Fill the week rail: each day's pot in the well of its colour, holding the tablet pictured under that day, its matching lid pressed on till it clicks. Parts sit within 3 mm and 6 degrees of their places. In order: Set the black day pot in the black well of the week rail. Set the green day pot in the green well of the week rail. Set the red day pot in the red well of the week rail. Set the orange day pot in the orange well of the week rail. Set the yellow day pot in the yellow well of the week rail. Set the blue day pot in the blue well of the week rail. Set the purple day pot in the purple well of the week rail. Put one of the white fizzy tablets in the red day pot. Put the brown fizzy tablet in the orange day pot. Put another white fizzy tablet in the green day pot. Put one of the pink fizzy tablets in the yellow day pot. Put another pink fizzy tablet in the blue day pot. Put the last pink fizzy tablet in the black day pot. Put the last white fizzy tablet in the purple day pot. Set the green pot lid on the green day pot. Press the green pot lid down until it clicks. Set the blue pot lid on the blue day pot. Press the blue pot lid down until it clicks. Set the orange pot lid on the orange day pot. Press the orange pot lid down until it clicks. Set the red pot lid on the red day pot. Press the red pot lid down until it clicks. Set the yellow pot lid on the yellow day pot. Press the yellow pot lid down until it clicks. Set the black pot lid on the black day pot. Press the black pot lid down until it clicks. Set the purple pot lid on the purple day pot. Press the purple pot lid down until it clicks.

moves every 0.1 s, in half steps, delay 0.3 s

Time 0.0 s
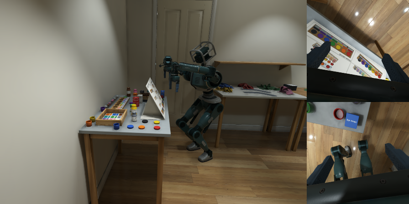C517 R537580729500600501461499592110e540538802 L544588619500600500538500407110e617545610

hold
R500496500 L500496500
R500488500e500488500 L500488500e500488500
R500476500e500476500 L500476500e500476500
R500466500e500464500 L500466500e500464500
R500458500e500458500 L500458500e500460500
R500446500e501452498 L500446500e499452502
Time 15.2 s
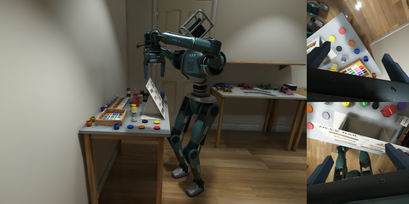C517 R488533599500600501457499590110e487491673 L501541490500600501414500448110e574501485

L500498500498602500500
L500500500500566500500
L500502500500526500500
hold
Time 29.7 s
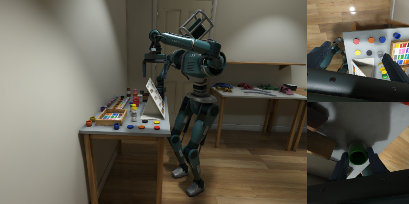C517 R522628678512598487573500568038e545524732 L501541490500600500406500534110e574502484

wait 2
R500466500e524484504 Le498500500
R498430500e540462505 Le500500500
R488408503500502500500e550452503
R472404506500504500500e548468499
R445412513500510500500e536490500
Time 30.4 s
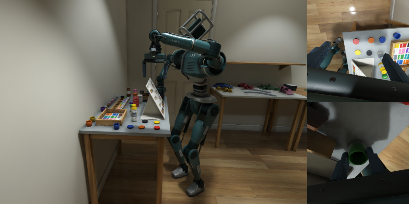C517 R522624678512598487573500568038e550521733 L501541490500600500406500534110e574502484

R423426517500514500500e506506500
R409438520500518500500e482514501
R403446520500518500500
R399466520500518500500
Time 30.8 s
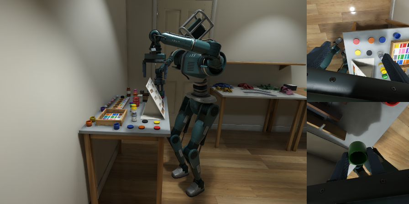C517 R514605680511598487576500565038e556517733 L501541490500600500406500534110e574502484

R395488517500518500500
R392504501500520500500
R391510479500522500500
R397512457500522500500
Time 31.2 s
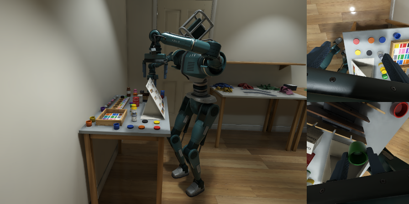C517 R494596684510598485584500554038e546520732 L501541490500600500406500534110e574502484

R403512446500520500500
R408516442502520502500
R408522440502522502500
R408528440500522502500e409512446
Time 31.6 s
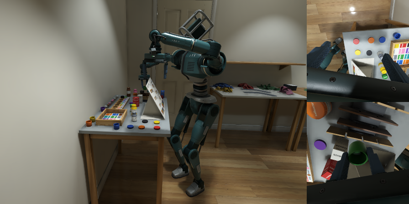C517 R472598678508598484591499541038e525523727 L501541490500600500406500534110e574502484

R410530442500520502500
R407530444500520502500
R413536444500522500500
R411536444500522500500
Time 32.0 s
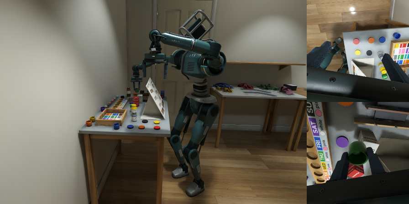C517 R453603666505598483596500527038e506526715 L501541490500600500406500534110e574502484

R410536442500522502500
R410536442500522502500
R413538446500522502500
R429538457500516502500
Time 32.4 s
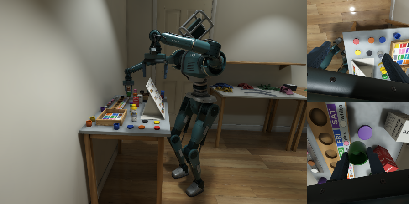C517 R434610654503598483599499511038e491531698 L501541490500600500406500534110e574502484

R452536471500510502500
R475526486
R490516497
R498508502
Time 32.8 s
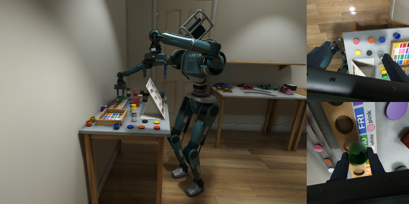C517 R418618644500598482600500498038e483539678 L501541490500600500406500534110e574502484

hold
R500500500
hold
hold
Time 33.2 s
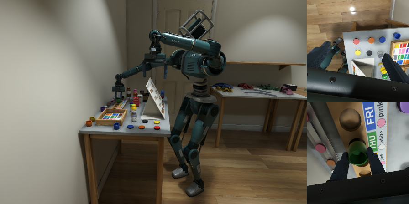C517 R416621643499598482600500497038e483540676 L501541490500600500406500534110e574502484

R500502500
R500508500
R500514500
R500516500
R500518500
R500518500
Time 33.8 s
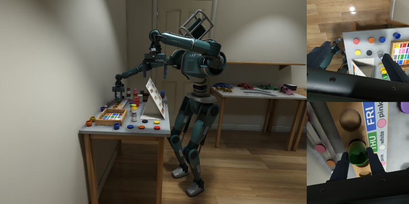C517 R416622643499598483600500497038e483541675 L501541490500600500406500534110e574502484

R500514500
R498508500
hold
R500502500
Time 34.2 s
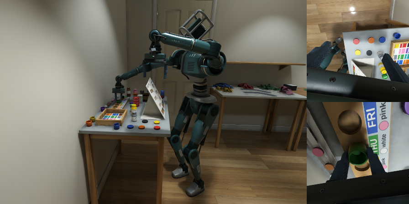C517 R416625643499598482600500497038e483543673 L501541490500600500406500534110e574502484

hold
hold
R500502502500502500512
hold
hold
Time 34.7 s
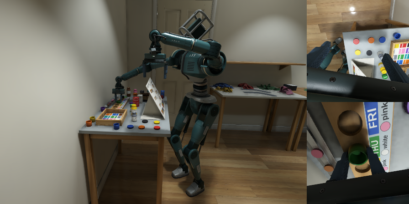C517 R416626643499598482600500497038e483543673 L501541490500600500406500534110e574502484

hold
R502482502
R508450506
R522430525502500500503
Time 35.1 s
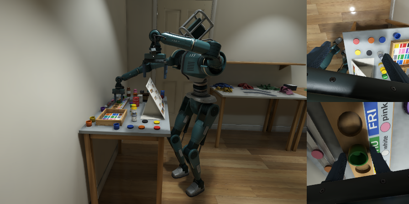C517 R416626643499598482600500496050e483544673 L501541490500600500406500534110e574502484

R547436549502504498500
R566452568504508498500
R573462577504510498500e553456606
R577466577504508498500
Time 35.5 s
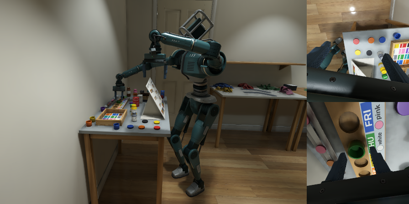C517 R419616646499599483600501496053e486535687 L501541490500600500406500534110e574502484

R579468575504508498500
R584466571504508498500
R584464566504508498500
R586462558504508498500
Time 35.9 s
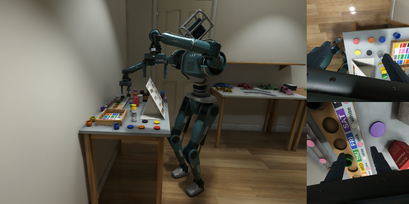C517 R434608662498599487599501489053e498528708 L501541490500600500406500534110e574502484

R589460554504508498500
R593460550504508498500
R595464548504508496500
R597476548502508496500e600494540
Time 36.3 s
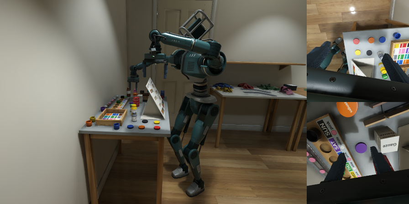C517 R452600675497599490599501483053e516524722 L501541490500600500406500534110e574502484

R599490548504508498500e604496535
R603504549504510498500e607496525
R601518549504510496500e603490517
R599532548504508496500e598484508
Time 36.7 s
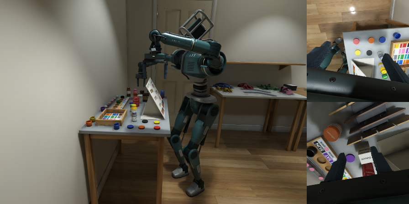C517 R472594685498600492597501477053e537523731 L501541490500600500406500534110e574503484

R595542546504508498500e596484502
R593546544504508498500e586482496
R591550544504508498500e579480491
R587552544504508498500e571480488
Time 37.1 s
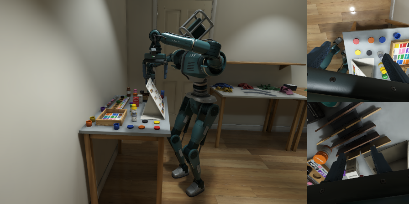C517 R493598695498600496596500471053e559520733 L501541490500600500406500534110e574502484

R586554542504510498500e563486486
R572552535504508498500e539480490
R552552525502504498500e502480496
R531540516e488484501
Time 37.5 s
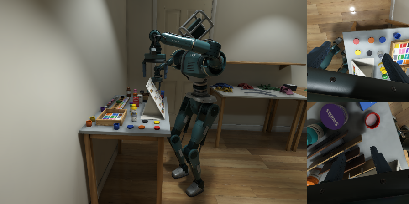C517 R512609704499600499594501465053e574516731 L501541490500600500406500534110e574502484

hold
hold
R500500500
hold
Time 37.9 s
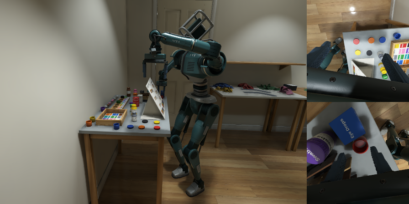C517 R522618709500600500593500463053e574513730 L501541490500600500406500534110e574502484

R502510498
R504524496
R504536496
R502538498
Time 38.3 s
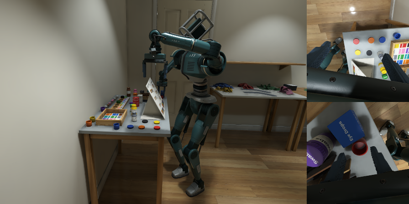C517 R522619709500600500593500463053e574514730 L501541490500600500406500534110e574502484

R500532500
R502524500e492520501
R500516500500500500482
R500508500
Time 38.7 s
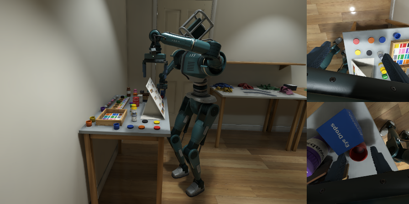C517 R523626708500600500593500463053e570517732 L501541490500600500406500534110e574502484

hold
hold
hold
hold
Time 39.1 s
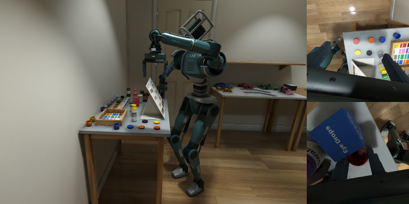C517 R523628709500600500593500463038e569519732 L501541490500600500406500534110e574503484

R500466500
R500428500
R502400502e535428482
R497396508500502500500e535424478
R482406531500510500500e531440480
R466424558500518500500e523468485
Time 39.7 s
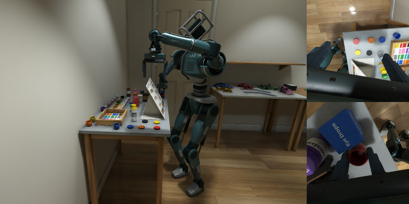C517 R523619708500600500593500463038e574511730 L501541490500600500406500534110e574502484

R455448581500524500500e502494496
R446466595500528500500e484510507
R441474600500530500500e471514512
R442476598500530500500e465516514
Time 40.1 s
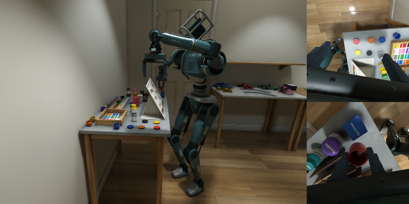C517 R518601716500600500589500455038e579503727 L501541490500600500406500534110e574502484

R448478593502530500500e459518513
R450482589502530500500
R461498570502522500500
R471510550502512502500
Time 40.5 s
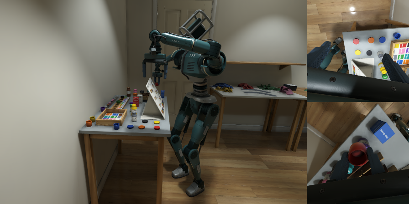C517 R507595737500600499577499437038e572506730 L501541490500600500406500534110e574502484

R486512525
R495506510
hold
hold
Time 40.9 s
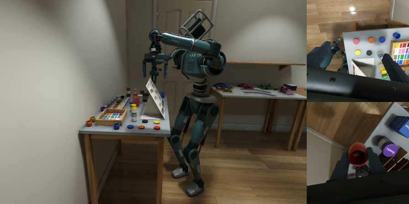C517 R499595750500600500568500427038e565509731 L501541490500600500406500534110e574502484

B500500501
B499502508
B498505521
B497509537
B495512551
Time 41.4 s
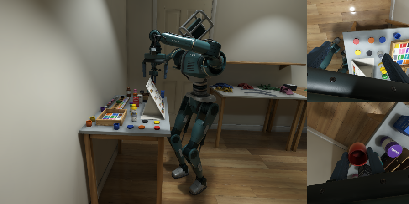C517 R499595750499600500568501427038e564509731 L501541490500600500406500534110e575502484

B494515562
B493517569
B492518574
B492517574
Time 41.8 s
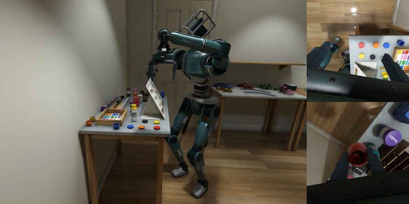C517 R486595736500600500576500435038e552509723 L519541477500600500403500522110e595502480

B493516571
B494515564
B495512553
B496509541
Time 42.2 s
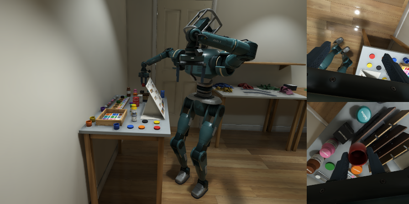C517 R468595706500600500588501453038e535509707 L554541460500600500400500501110e629502478

B497506526
B499503511
B502499509
B505496520
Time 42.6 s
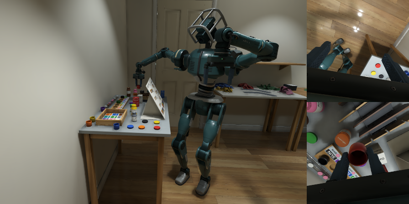C517 R460595683499600500594501466038e526509696 L580541453500600500401500487110e649502481

B509494536
B512493549
B515491560
B517490569
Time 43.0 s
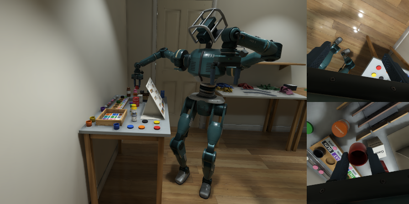C517 R455595676499600500596501471038e519509691 L586541452500600500402500482110e653502483

B518489575
B519490577
B519490577
B518490573
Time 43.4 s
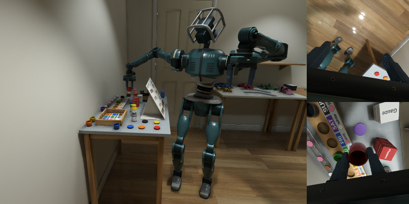C517 R437595644499600500599500488038e496509669 L606541447500600500406500465110e668502491

B516490568
B514491559
B511493546
B508495534
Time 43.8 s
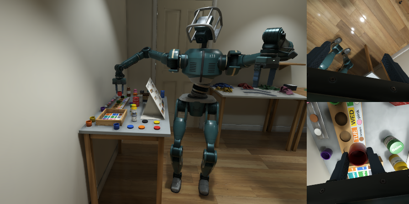C517 R424595602500600500599500510038e476509640 L632541446500600500416500445110e682502503

B505497519
hold
hold
hold
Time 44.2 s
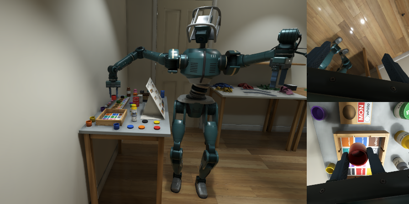C517 R420595577499600500597500523038e469509624 L646541449500600500424500435110e688502509

hold
hold
R494520521500508500500
R490542543500514500500
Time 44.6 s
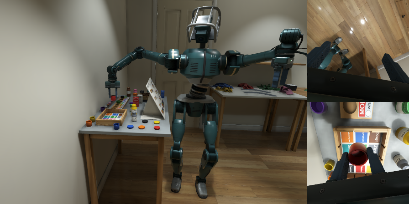C517 R420595577499600500597501523038e469509624 L646541449500600500424500435110e688502509

R485558561500520500500
R484564568500522500500
R482564569500526500500e502528508
R483562564500526500500e497534504
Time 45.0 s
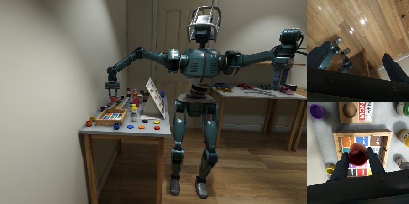C517 R419601583500600500599500516038e469511625 L646541449500600500424500435110e688502509

R487556551500518500500e496532500
R493546535502508499500e497528499
R495530518e496518495
R498516505
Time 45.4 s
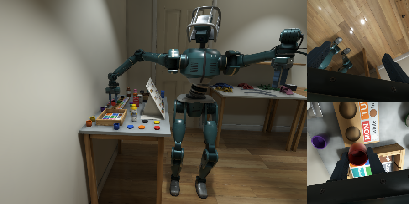C517 R415614596500600500600500499038e469517626 L646541449500600500424500435110e688502509

R500506500
hold
R500500500
hold
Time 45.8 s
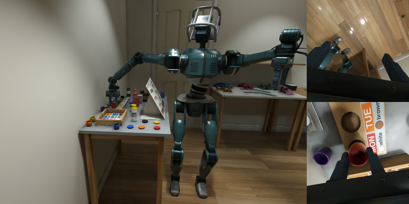C517 R414620600500600500600500497038e468520625 L646541449500600500424500435110e688502509

hold
R498504501
R496508502
R496512502
R498516501
R500520500
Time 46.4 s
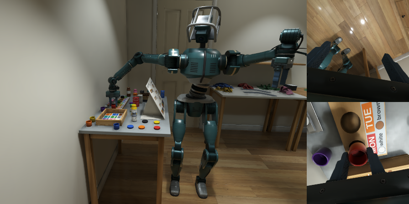C517 R414621600500600500600500497038e468520625 L646541449500600500424500435110e688502509

R500518500
R500514500
R500508500
R500504500
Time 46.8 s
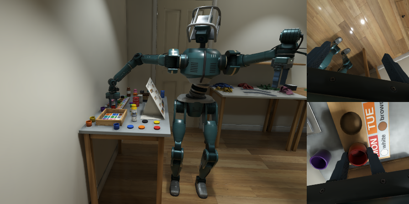C517 R414625600500600500600500497038e467522624 L646541449500600500424500435110e688502509

R500502500
hold
hold
R500502500500500500512
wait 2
